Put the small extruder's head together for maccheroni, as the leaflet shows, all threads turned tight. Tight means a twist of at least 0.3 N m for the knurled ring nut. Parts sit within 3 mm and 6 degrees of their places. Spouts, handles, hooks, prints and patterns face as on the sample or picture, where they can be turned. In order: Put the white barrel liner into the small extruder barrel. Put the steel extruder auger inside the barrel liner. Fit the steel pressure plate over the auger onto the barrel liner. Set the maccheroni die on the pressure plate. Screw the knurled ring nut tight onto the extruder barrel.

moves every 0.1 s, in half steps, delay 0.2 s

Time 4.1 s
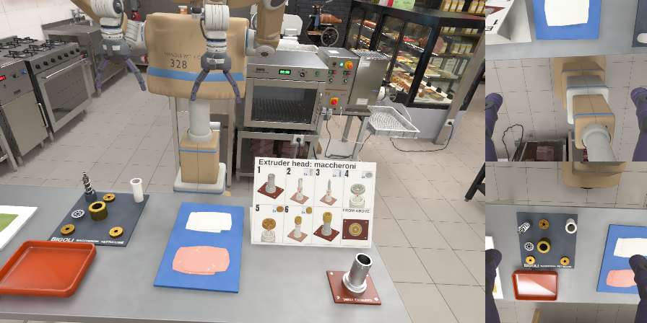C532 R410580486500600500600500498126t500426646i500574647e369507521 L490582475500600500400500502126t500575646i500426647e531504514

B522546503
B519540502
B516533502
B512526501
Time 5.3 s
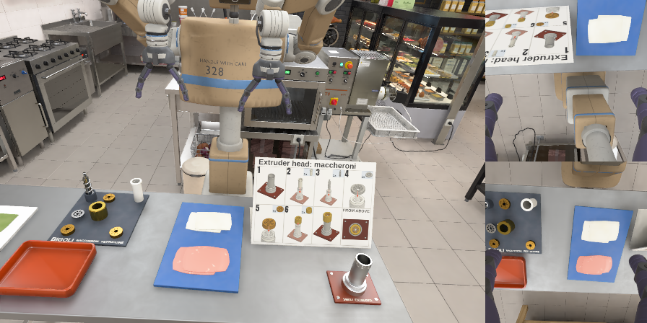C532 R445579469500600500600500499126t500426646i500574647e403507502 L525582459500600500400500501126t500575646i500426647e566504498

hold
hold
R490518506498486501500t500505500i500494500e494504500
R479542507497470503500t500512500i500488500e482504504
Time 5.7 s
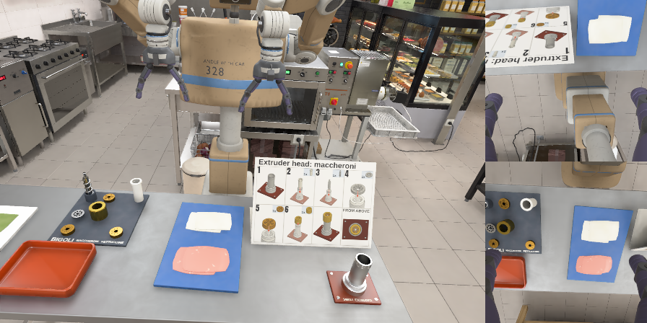C532 R446580469500600500600500499126t500426646i500574647e404507502 L526582459500600500400500501126t500575646i500426647e566504498

R467566508495450505500t500512500i500489500e477504508
R458580509494432507500t500510499i500490499e471516500
R453588512493418511500t500507500i500489500e469530492
R458586511494414513500t500505500i500489500e473538484
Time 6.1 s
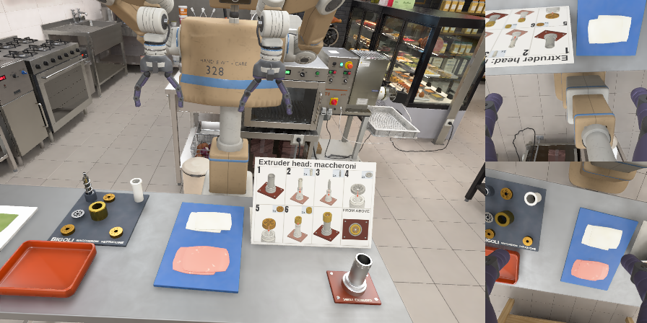C532 R441588469498600498598502519111t500436646i500563647e400507504 L526582459500600500400500501126t500575646i500426647e566504498

R462584510496412514500t500505500i500488500e479544478
R466580509496412515500t500506500i500489500
R466578509497412518500t500507500i500489500
R468576510499412520500t500508500i500489500
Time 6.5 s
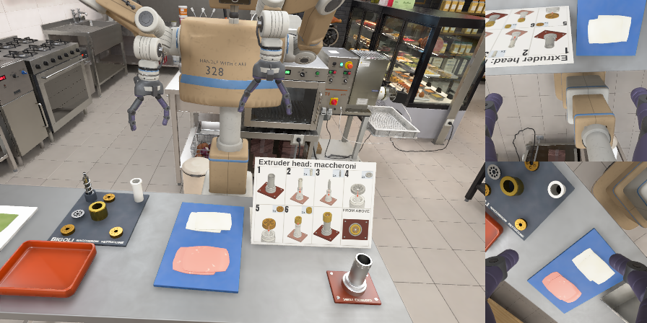C532 R433605471493599492574510567093t500443646i500553647e394515501 L525582459500600500400500501126t500575646i500426647e566504498

R469580508501410521500t500508500i500495500e491560473
R471582509500412523500t500508500i500495500e491570473
R469582508502414523500t500508500e494574476
R469588508503412526500t500508500e489588478
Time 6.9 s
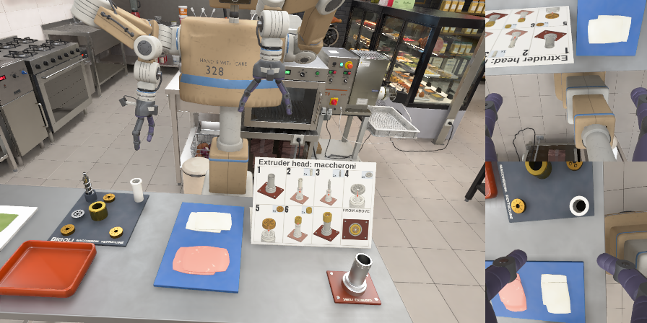C532 R424625472487598485507516598070t500453646i500539647e392525496 L525582459500600500400500501126t500575646i500426647e566504498

R469592508503418526500t500502500i500492499e485594486
R466592509503424526500t500513498i500476495e481602495
R471576507503442519500t500506499i500493499e476586506
R479556507503460513500t500501500i500507501e478568513 Le497502497
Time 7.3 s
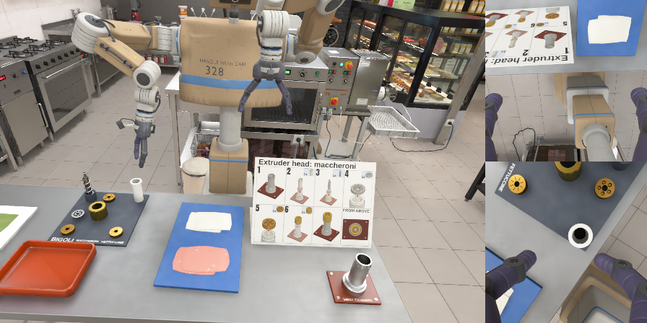C532 R417645473482596477445509583058t500462646i500536647e390543491 L525582459500600500400500501126t500575646i500426647e566504498

R488532505500478508500t500495501e487542511
Re494518507
hold
Ri500501500
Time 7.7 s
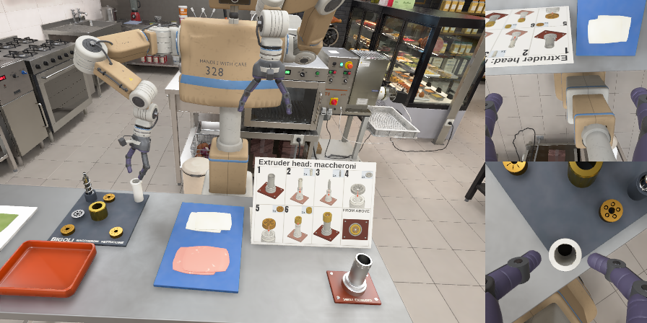C532 R412658474479594473421500561051t500465646i500532646e386558493 L525582459500600500400500501126t500575646i500426647e566504498

hold
hold
R503494503
R505494505
R505494504
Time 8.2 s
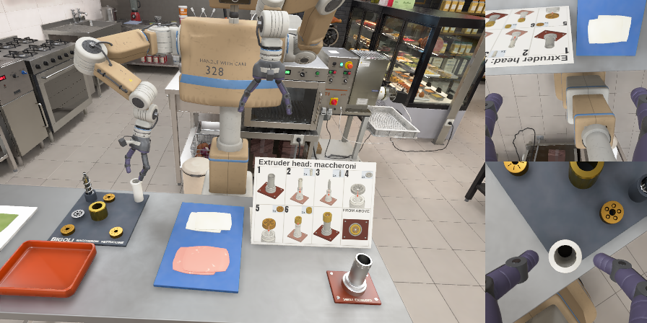C532 R412658474479594473421500561056t500464646i500536647e385558494 L525582459500600500400500501126t500575646i500426647e566504498

hold
hold
R501508502
R501520502
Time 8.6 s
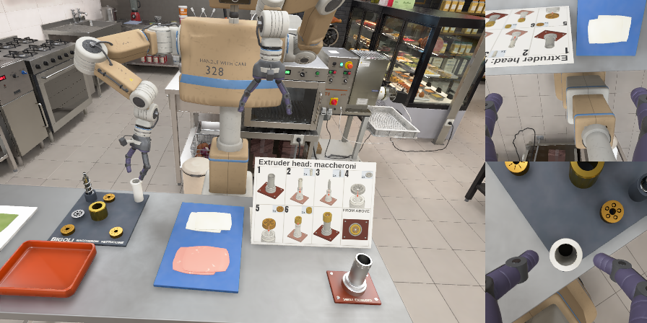C532 R412657474479594473421500561056t500464646i500536647e385558493 L525582459500600500400500501126t500575646i500426647e566504498

R502526501
R502526501
R501524502500500500500e500528506
R501520502e495528509
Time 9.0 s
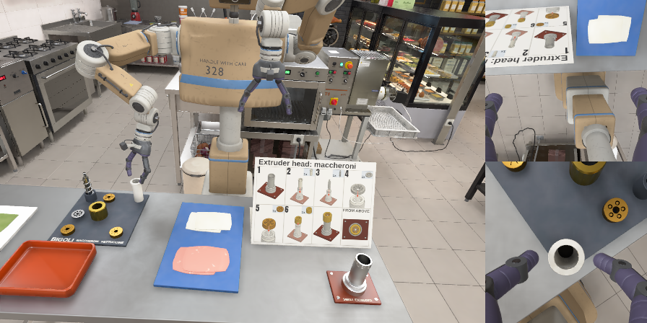C532 R412662474479594473421500561056t500464646i500536647e386561493 L525582459500600500400500501126t500575646i500426647e566504498

R501510502e496518507
R501502502500500500500
hold
R503496503
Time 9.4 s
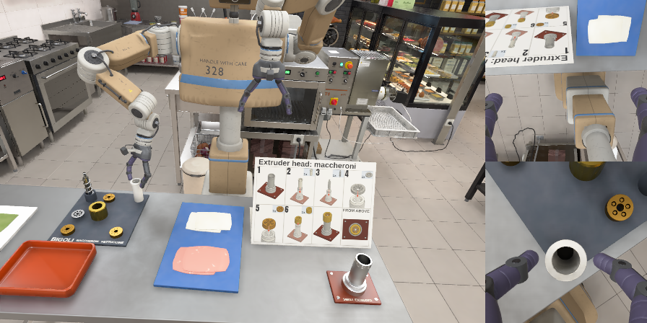C532 R412666474479594473421500561056t500464646i500536647e385566495 L525582459500600500400500501126t500575646i500426647e566504498

Rt500505500i500495500
hold
Rt500505500i500495500
Rt500505500i500495500
Rt500505500i500495500
Rt500505500i500495500
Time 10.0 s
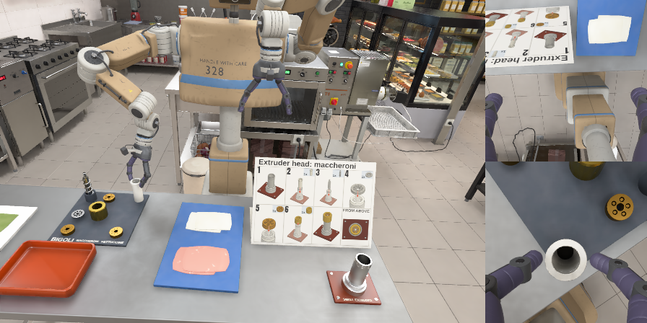C532 R412666474479594473421500561047t500468646i500532647e385566495 L525582459500600500400500501126t500575646i500426647e566504498

Rt500505500i500495500
Rt500504499i500493498
Rt500512496i500481494
Rt500520492i500470488
R501494502t500522492i500468487
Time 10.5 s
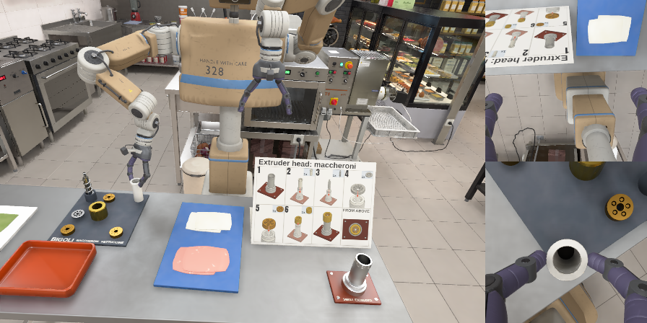C532 R412666474479594473421500561038t500473646i500528647e385566495 L525582459500600500400500501126t500575646i500426647e566504498

R504482501t500522492i500467487
R504464501
R502444494
R501428482
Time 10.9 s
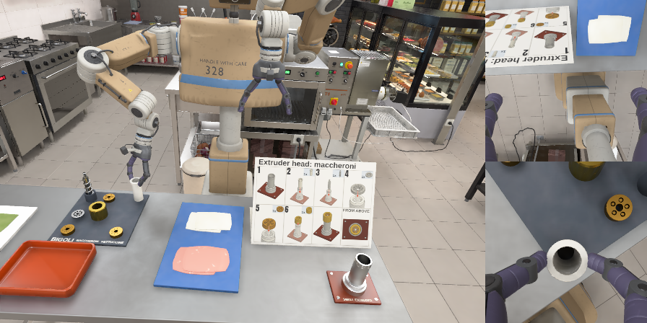C532 R412665474479594473421500561035t500475645i500526646e385565495 L525582459500600500400500501126t500575646i500426647e566504498

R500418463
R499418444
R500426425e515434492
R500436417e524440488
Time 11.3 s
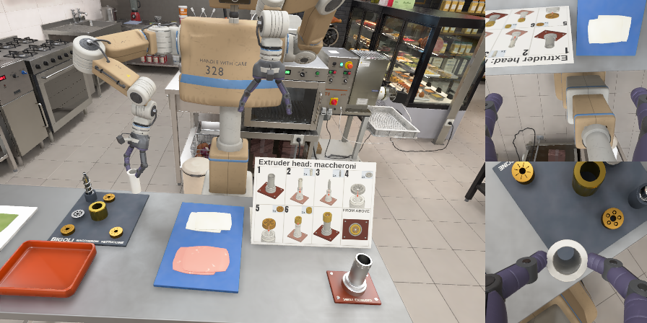C532 R412651469479594473421500561035t500475646i500526646e384556495 L525582459500600500400500501126t500575646i500426647e566504498

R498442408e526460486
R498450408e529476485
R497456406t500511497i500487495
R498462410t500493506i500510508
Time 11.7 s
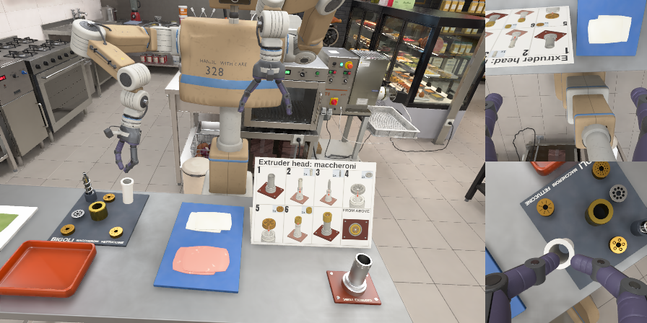C532 R411638452479594474421500562000t500491640i500504639e387544493 L525582459500600500400500501126t500575646i500426647e566504498

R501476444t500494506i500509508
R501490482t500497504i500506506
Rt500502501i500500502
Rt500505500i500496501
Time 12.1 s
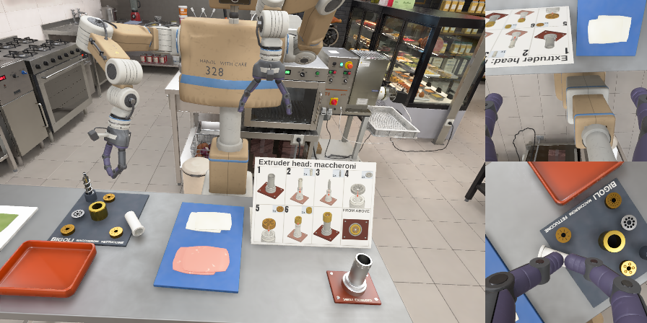C532 R411631433479594474421500561004t500487645i500508644e394542489 L525582458500600500400500501126t500575646i500426647e566504498

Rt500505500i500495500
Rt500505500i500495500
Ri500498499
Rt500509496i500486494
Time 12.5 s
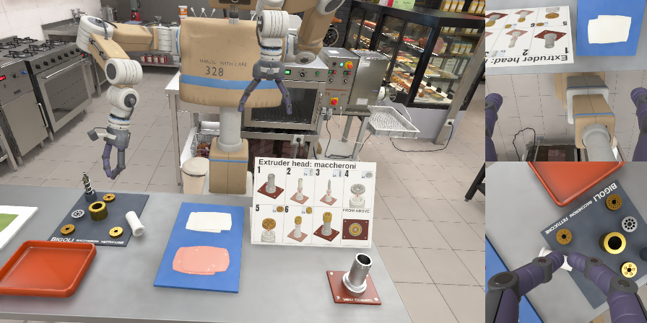C532 R410631433479594473421500561000t500491646i500508647e394542489 L525582459500600500400500501126t500575646i500426647e566504498

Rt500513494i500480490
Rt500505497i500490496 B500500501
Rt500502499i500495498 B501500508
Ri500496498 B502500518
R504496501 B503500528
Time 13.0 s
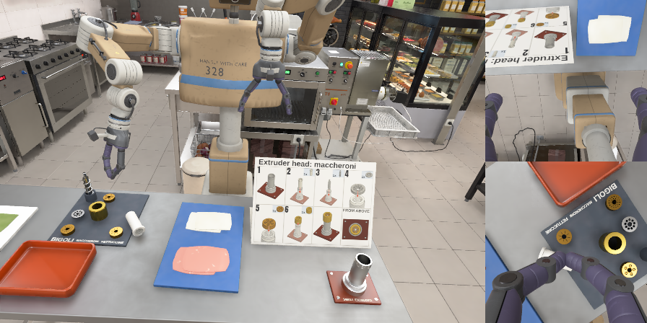C532 R410631433479594473421500561000t500493646i500505646e394542489 L525582459500600500400500501126t500575646i500426647e566504498

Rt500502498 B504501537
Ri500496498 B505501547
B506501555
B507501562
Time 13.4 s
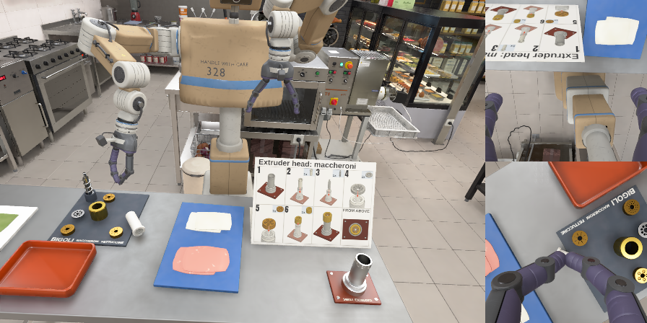C532 R420631425481594472416500555000t500492646i500505646e400542480 L533582460500600500400500493126t500575646i500426647e571504502

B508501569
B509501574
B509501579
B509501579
